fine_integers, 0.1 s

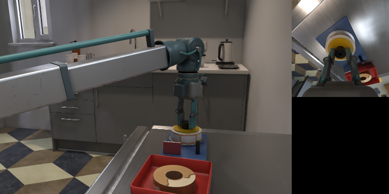R 696 698 79, 0 0 -100, 86 -51 0, 31. Camera 759 -88 346, -23 94 -23, 97 24 -1
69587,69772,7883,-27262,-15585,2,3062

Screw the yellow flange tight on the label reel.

69587,69772,7883,-27264,-15579,4,4179
